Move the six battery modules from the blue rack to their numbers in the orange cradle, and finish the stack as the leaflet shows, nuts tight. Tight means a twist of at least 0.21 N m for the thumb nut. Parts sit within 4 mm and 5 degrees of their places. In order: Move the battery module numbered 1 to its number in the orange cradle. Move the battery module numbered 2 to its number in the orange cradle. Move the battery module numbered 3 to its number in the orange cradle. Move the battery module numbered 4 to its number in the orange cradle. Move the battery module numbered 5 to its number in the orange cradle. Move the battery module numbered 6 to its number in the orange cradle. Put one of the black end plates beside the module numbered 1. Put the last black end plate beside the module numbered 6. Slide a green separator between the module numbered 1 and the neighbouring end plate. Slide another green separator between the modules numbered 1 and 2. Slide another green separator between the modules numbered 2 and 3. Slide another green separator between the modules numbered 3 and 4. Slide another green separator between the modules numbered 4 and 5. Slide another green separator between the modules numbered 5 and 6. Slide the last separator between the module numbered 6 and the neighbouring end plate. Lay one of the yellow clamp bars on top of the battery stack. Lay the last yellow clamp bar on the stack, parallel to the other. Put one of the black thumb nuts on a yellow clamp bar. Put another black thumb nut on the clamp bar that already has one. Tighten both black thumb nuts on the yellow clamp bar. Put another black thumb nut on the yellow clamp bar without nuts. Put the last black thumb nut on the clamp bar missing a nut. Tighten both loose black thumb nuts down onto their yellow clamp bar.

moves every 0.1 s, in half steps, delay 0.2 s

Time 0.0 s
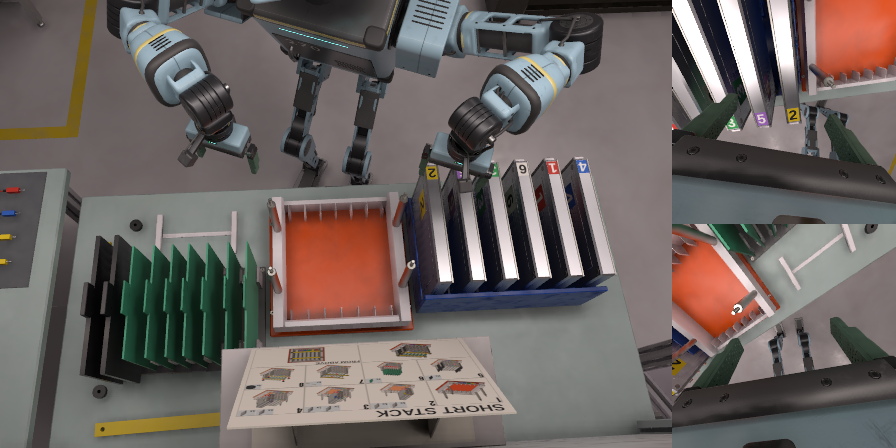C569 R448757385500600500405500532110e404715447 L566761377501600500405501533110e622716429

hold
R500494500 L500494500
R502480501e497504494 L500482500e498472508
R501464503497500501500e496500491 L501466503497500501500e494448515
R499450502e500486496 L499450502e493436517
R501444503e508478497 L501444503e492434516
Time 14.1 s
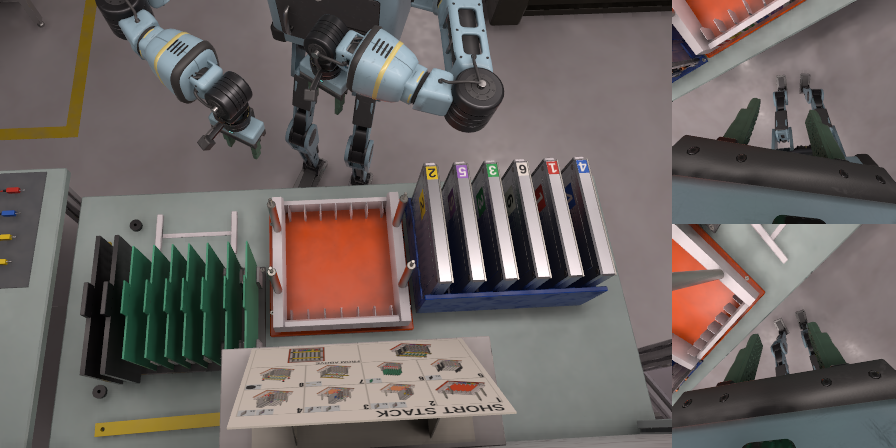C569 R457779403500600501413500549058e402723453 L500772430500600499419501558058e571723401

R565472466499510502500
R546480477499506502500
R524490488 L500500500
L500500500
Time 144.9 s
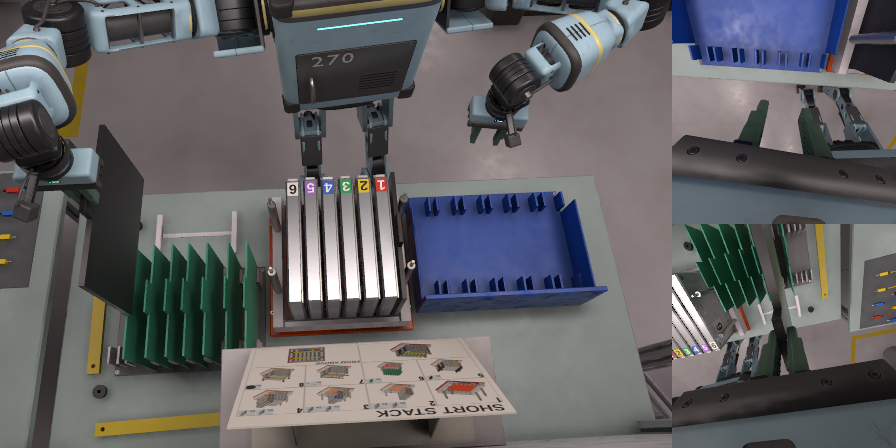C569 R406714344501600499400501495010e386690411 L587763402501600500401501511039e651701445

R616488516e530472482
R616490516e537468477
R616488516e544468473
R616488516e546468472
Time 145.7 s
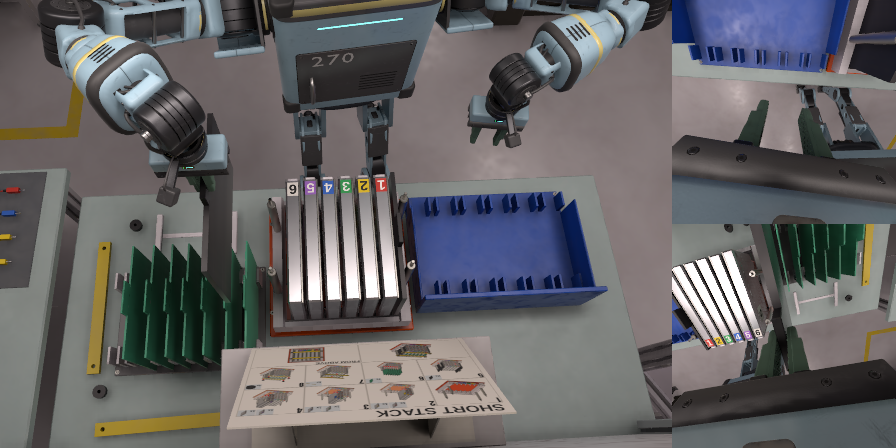C569 R455714350501600499400501494010e402679401 L588763402501600500401501511039e651701445

R570504510e539486482
R546510504e527492487
R529516501e516498491
R512502502e505498498
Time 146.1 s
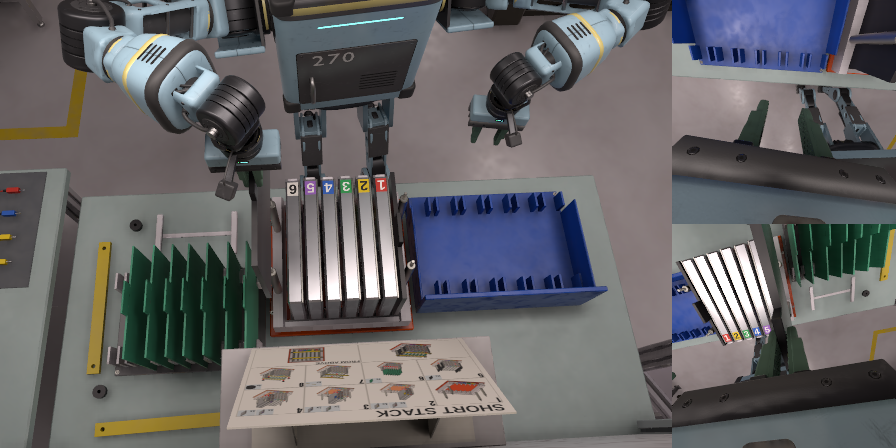C569 R472716352502600499400502494010e411676397 L588763402501600500401501511039e650701445

Re504496500
hold
hold
hold
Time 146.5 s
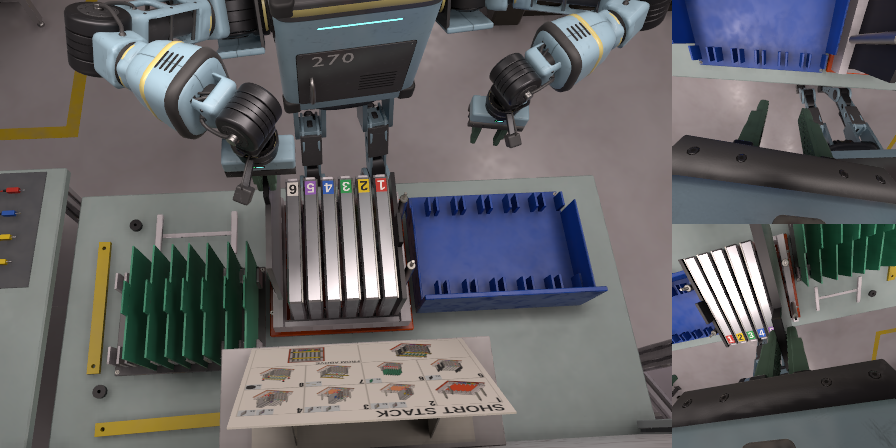C569 R475719352501600499400501494010e412676396 L587763402501600500401501511039e651701445

hold
hold
R500488504
hold
hold
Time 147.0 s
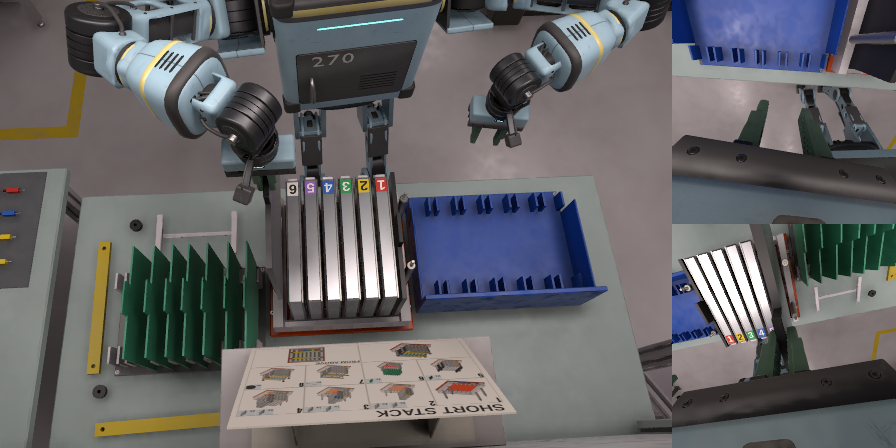C569 R475719352501600499400501494010e411676396 L587763402501600500401501511039e651701445

hold
R501506503
R501526503
R499538502
R499536502e493512496
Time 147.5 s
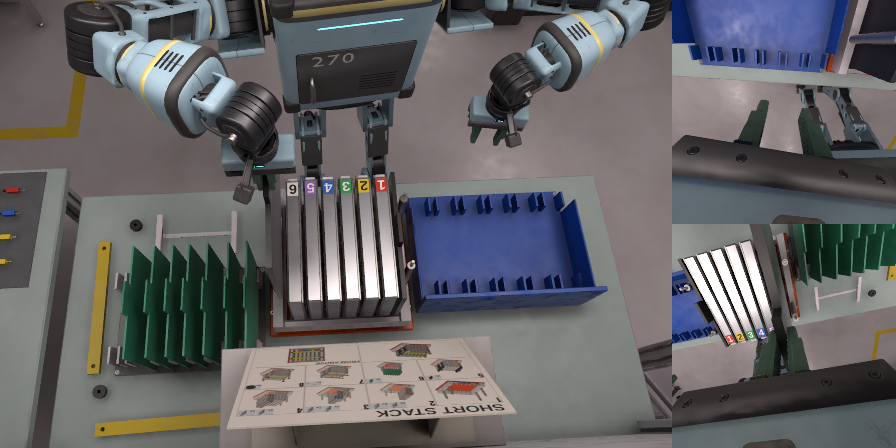C569 R475721353502600499400501494010e410677395 L588763402501600500401501511039e651701445

R501536503e497508496
R501542503e495516493
R501560503e493526487
R499574502e496526486
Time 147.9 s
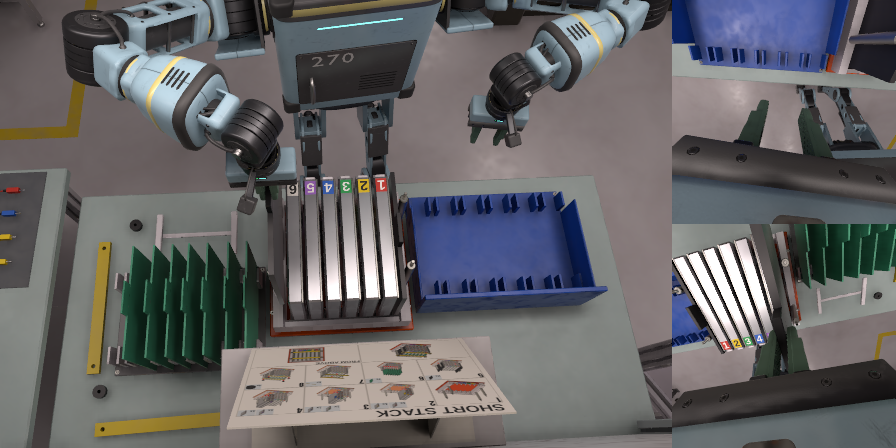C569 R475732352502600498400502494010e409681394 L587763402501600500401501511039e650701445

R501582503e499526486
R500582504e499530484
R500572504e502530483
R501556503e505522487
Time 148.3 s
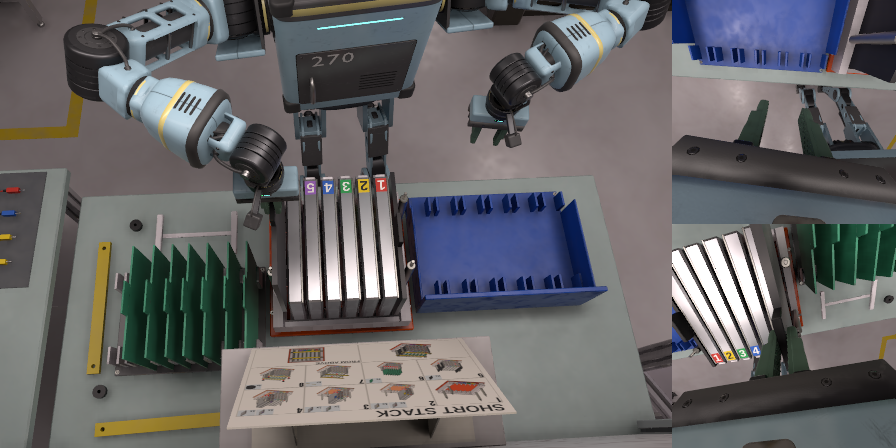C569 R475750352502600498400502494010e407688391 L587763402501600500401501511039e650701445

R501534503e507512490
R501522503e503508495
R501520503e504510493
R501518503e503508495
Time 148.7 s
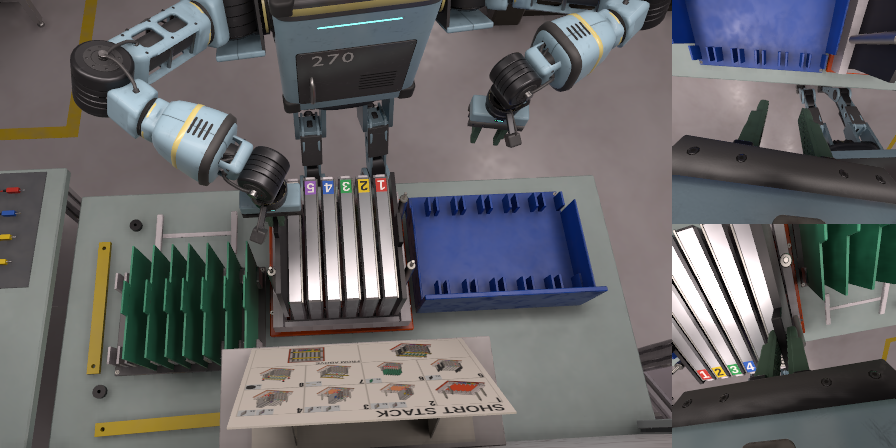C569 R475764352502600499400502494010e408693388 L587763402501600500401501511039e650701445

R501516503e505506496
R501518503e503510495
R501518503e505508494
R499522502e505510494
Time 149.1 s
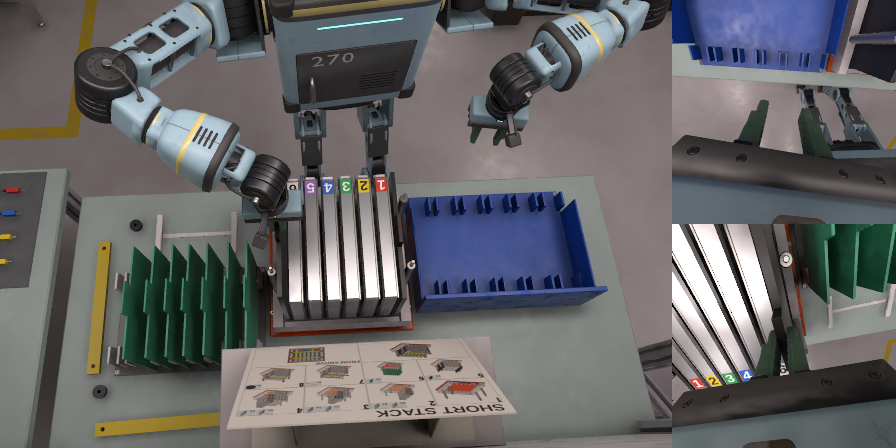C569 R475770353502600499400502494010e408695387 L587763402501600500401501511039e650701445

R501522503e505510494
R502526501e506512492
R501526503e506512492
R502520501e505510494
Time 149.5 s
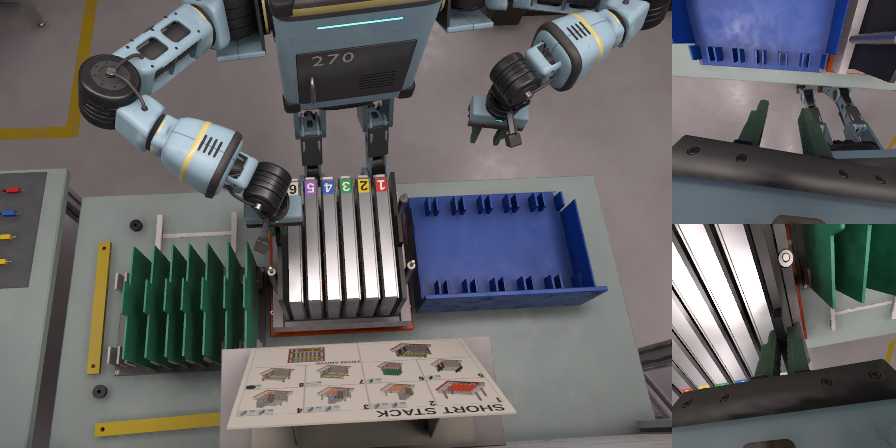C569 R475778353502600499400502494010e409699385 L587763402501600500401501511039e650701445

R501506503e504504497
R501494503e503500499
Re499498502
hold
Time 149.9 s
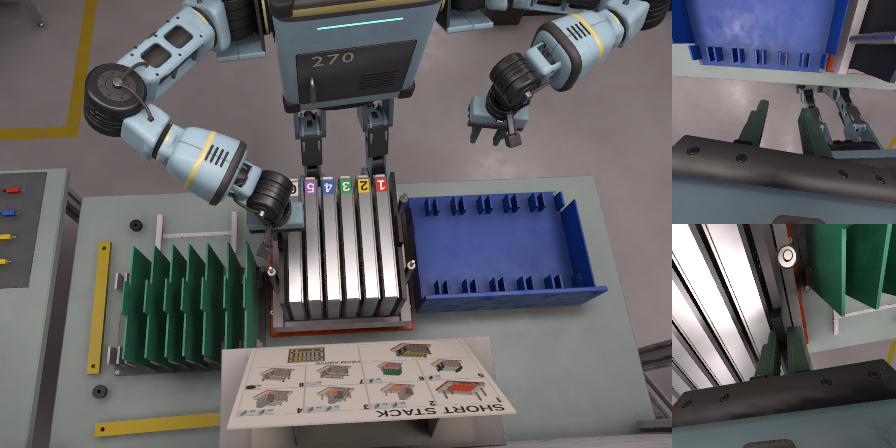C569 R475784353501600499400501494010e410700384 L587763402501600500401501511039e651701445

R501498503500500500510
hold
R498500504500500500500
R497504501
